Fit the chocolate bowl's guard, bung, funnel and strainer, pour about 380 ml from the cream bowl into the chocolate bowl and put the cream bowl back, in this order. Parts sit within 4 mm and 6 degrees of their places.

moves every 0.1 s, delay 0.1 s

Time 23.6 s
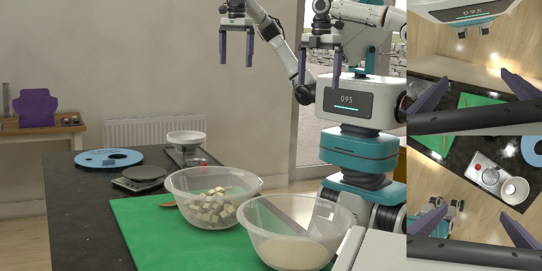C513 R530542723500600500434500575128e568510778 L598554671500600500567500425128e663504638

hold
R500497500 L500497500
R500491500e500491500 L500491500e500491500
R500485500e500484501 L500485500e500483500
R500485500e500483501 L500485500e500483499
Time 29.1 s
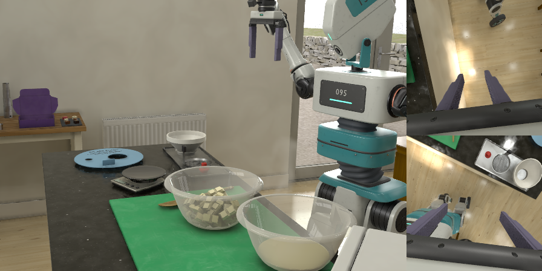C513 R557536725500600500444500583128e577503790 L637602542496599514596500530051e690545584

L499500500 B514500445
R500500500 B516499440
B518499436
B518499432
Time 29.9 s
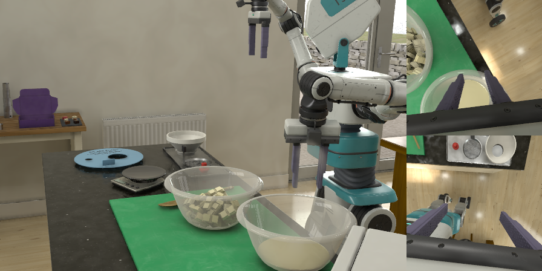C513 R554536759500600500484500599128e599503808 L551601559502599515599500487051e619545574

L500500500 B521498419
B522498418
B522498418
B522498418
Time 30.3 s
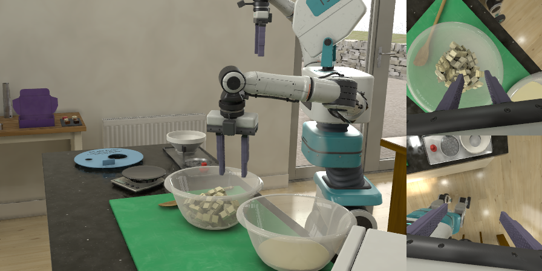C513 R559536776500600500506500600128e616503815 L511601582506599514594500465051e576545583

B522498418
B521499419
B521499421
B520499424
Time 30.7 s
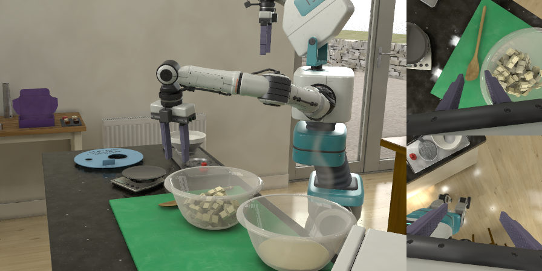C513 R569536793500600500531500595128e633503817 L473601618509599512582499443051e537545602

B520498426
B519498429
B518499433
B516499437
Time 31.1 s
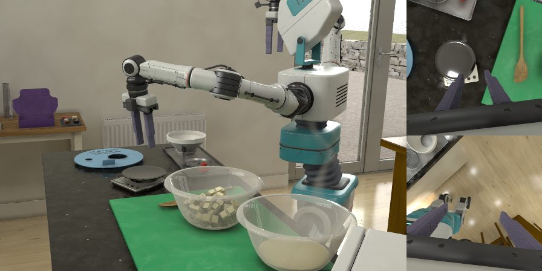C513 R582536808500600500554500584128e649503815 L446601662512599509565499424051e507545627

B515499442
L501500499 B514500447
B513500452
B512499457
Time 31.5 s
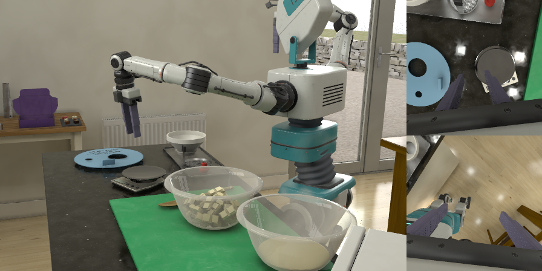C513 R593536815500600500567500574128e660503811 L435602694513599507551500414051e489545649

B510499463
R500500500 B508500470
L500500499 B506500476
B505500482
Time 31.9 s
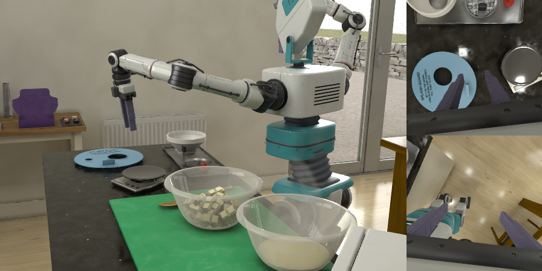C513 R600536818500600500574500567128e666503808 L431601712513599506543500410051e480545664

R499500500 L500500498 B503500489
B501500495
hold
hold
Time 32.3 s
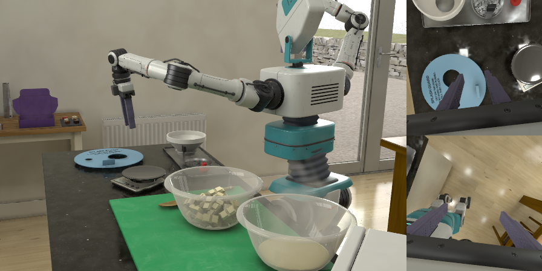C513 R602536819500600500576500565128e667503807 L430602717514599506541500409051e479546667

hold
hold
L497504499
L493509497
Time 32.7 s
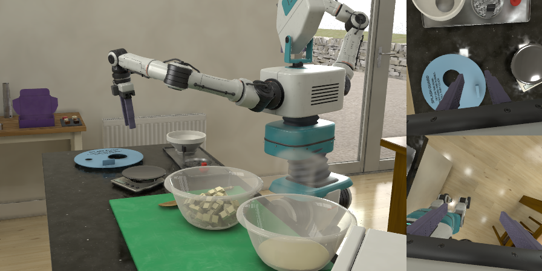C513 R602536819500600500576500565128e667503807 L430602717513599506541500409051e479546667

L486517495
L480524493e494511510
L475531491
L472536490
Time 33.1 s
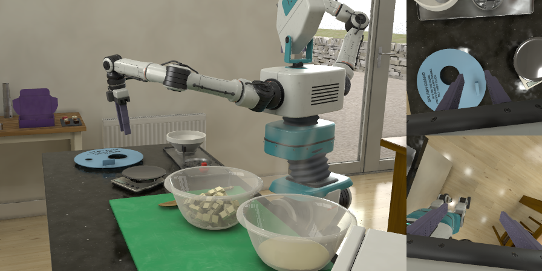C513 R602536819500600500576500565128e667503807 L421612714514599506541500409051e476550672

L474533491
L478527492
L484518494
L490511497500501501500
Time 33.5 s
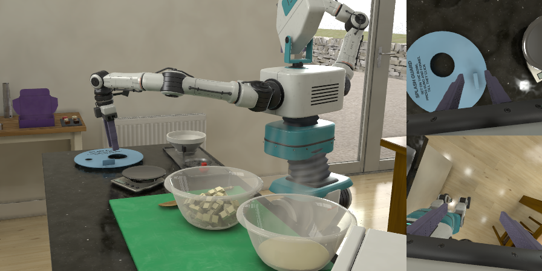C513 R602536819500600500576500565128e667503807 L412625710514599506541500409051e473555681

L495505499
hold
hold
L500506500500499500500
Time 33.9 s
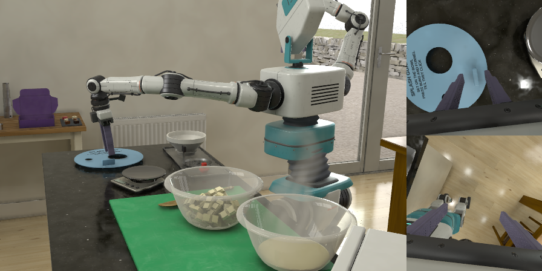C513 R602536819500600500576500565128e667503807 L411626710513599506540500408051e473556683

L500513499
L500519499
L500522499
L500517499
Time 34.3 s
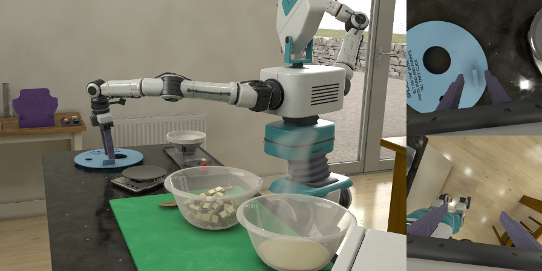C513 R602536819500600500576500565128e667503807 L411632709514599506540500409051e473560683

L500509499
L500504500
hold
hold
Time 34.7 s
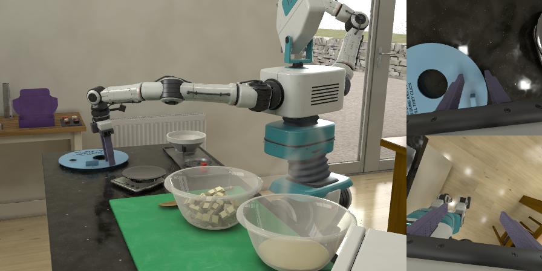C513 R602536819500600500576500565128e667503807 L411636709514599506541500409051e473561683

hold
L500496500
L500491500
L500485500
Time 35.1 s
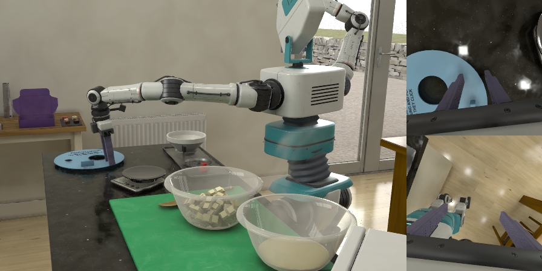C513 R602536819500600500576500565128e667503807 L411635709514599506540500409051e473560682

L500481500
L500483500
L500489500
L500495500
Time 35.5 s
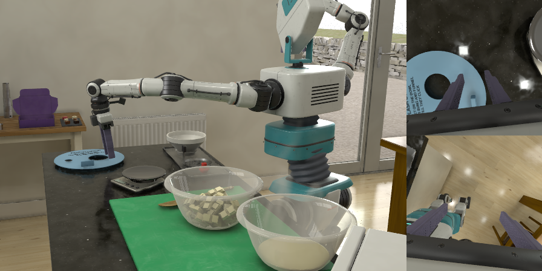C513 R602536819500600500576500565128e667503807 L411628709513599506541500409051e473557682

hold
hold
L500500499
L501500497 B502500500
L503500495 B504500499
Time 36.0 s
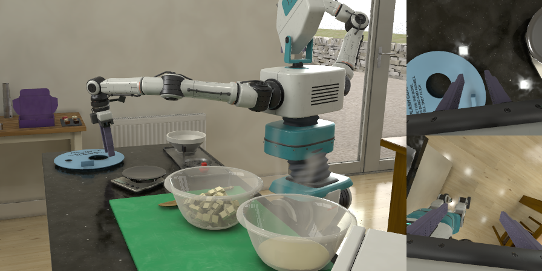C513 R602536819500600500576500565128e667503807 L411627709514599506540500409051e473557682

R500500500 L504500495 B506500498
R501500500 L505500494 B507500497
L506500491 B509500497
R501500500 L507500489500499500500 B511500497
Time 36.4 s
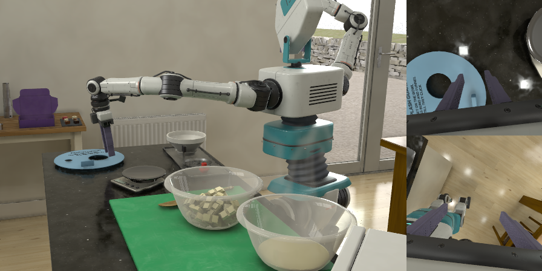C513 R601536821500600500576500565128e666503809 L411627710513599506540500408051e472556679

L508501487 B512500497
R500500501500501500500 L508501485 B513500496
R501500500 L509500484500499499500e506498481 B514500495
R501500500 L510500484 B515500495
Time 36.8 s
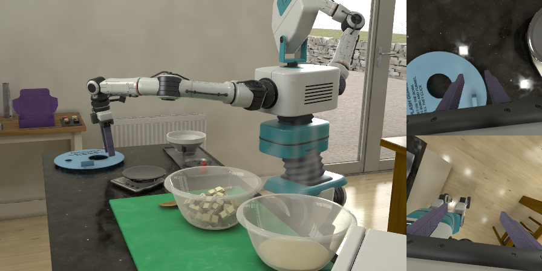C513 R598535826500600500578500563128e664503813 L410627710514599506540500408051e470556676

L510500484500499500500 B516500496
L510500481 B516500496
L510500481 B515500495
L511500483500499499500 B515500495
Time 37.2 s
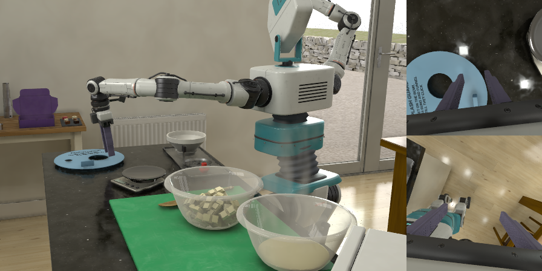C513 R595536831500600500578500562128e660503817 L410627710513599506540500408051e468559672

L510499483 B515500495
L509500483500499500500 B514500496
L509501484500499500500 B513500496
L508500485 B512500497
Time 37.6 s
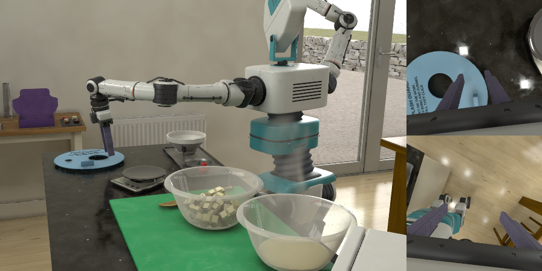C513 R593536836500600500579500561128e658503821 L410627710514599506540500408051e468563671

R500500500 L507499487500499500500 B511500497
L506500489 B509500497
L505500490 B507500497
R500500500 L504500492 B505500498
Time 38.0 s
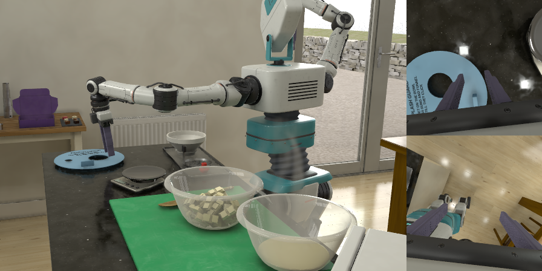C513 R591536839500600500580500560128e656503824 L410627710513599506540500408051e467567671

R499500500500499500500 L503500494500499500500 B504500499
L502500496
R498500500 L500500497
hold
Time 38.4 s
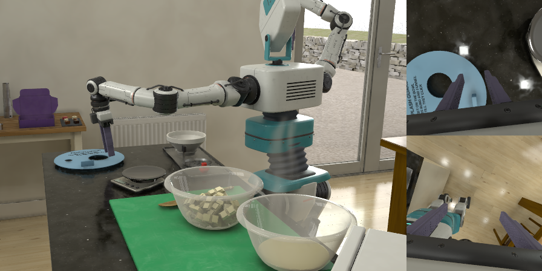C513 R590536841500600500579500561128e655503825 L410627709513599506541500409051e468568670

hold
hold
L493501499
L485501497
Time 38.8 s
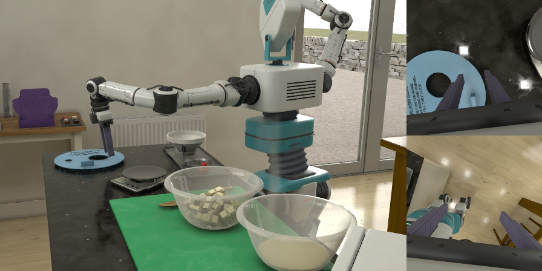C513 R590536840500600500579500561128e655503825 L409627709513599506541500409051e467567671

L475503495500501500500
L467504493
L466506493499501500500
L471510494499502500500
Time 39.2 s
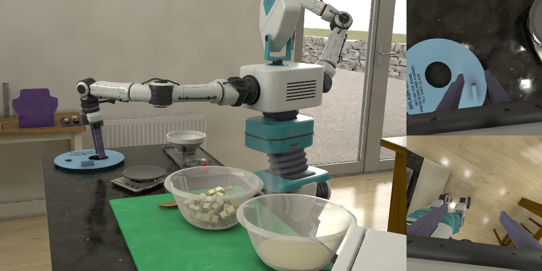C513 R590536840500600500579500561128e655503825 L398628706514599506540500408051e460560684

L481515496500501501500
L491518498
L497513499
L499507499
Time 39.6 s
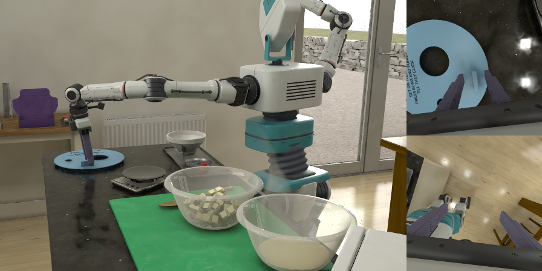C513 R590536840500600500579500561128e655503825 L391635705514599506538500408051e456562693

L500503500
L500501500
hold
hold
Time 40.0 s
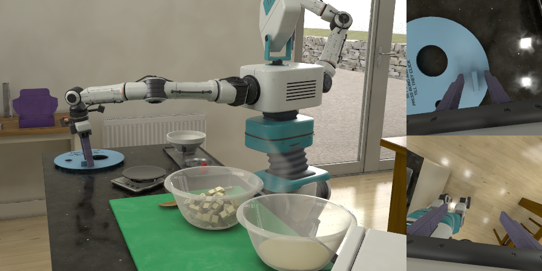C513 R590536840500600500579500561128e655503825 L391636705514599506539500408051e456562693

L500500500500500500460
L500500500500500500460
L500500500500500500460
L500500500500500500460
L500500500500500500477
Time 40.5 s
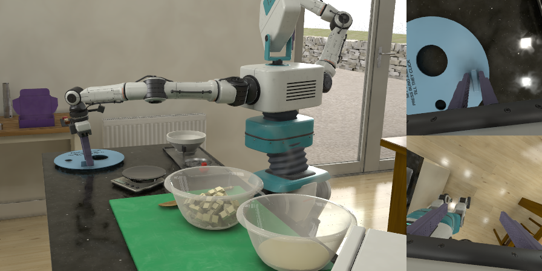C513 R590536840500600500579500561128e655503825 L391636705514599506539500408014e456562693

hold
hold
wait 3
L500496500
L500491500
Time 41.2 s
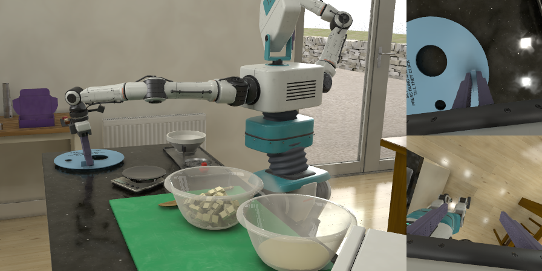C513 R590536840500600500579500561128e655503825 L391636705514599506539500408014e456562693

L501485502500496500500
L501482504500491500500
L501480507501485500500
L502481510501479500500
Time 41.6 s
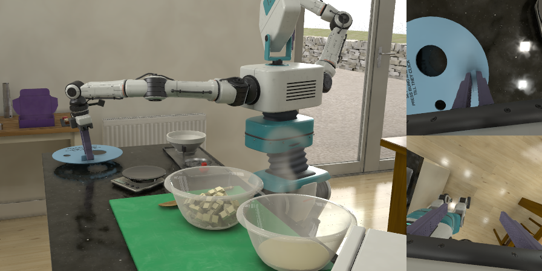C513 R590536840500600500579500561128e655503825 L392627707513599507555499416014e457559691

L503484512501474500500
L503487513501471500500
L503488513501470500500
L503488513501470500500
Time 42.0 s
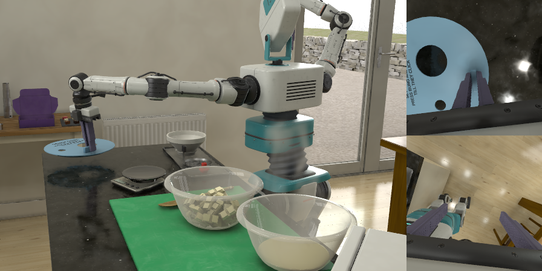C513 R590536840500600500579500561128e655503825 L393622712509599511582499443014e460559685

L503487513501470500500
L504487512501470500500
L504488512501470501500
L503488512501470501500
